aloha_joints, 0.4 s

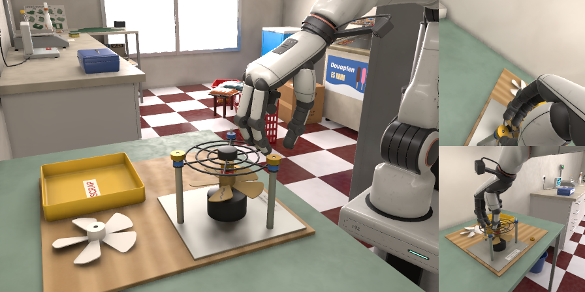R joints 7 -17 109 -31 62 6, 531 -79 1020, 0 -1 -100, 91 -42 0, 30, tips 21 41 176, 34 92 178, 9 92 178, -14 58 94, -30 56 85. Torso joints 316. Base. Camera 1065 313 1272, -65 -66 -37, -71 70 0
[0.118, -0.303, 1.907, -0.540, 1.090, 0.109, 0.22, 0.021, 0.041, 0.176, 0.034, 0.092, 0.178, 0.009, 0.092, 0.178, -0.014, 0.058, 0.094, -0.030, 0.056, 0.085, 0.316, 0.000, 0.000, 0.000]

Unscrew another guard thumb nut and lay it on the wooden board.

[0.126, -0.306, 1.917, -0.519, 1.075, 0.100, 0.22, 0.021, 0.040, 0.176, 0.034, 0.092, 0.178, 0.009, 0.092, 0.178, -0.014, 0.058, 0.094, -0.030, 0.056, 0.084, 0.316, 0.000, 0.000, 0.000]
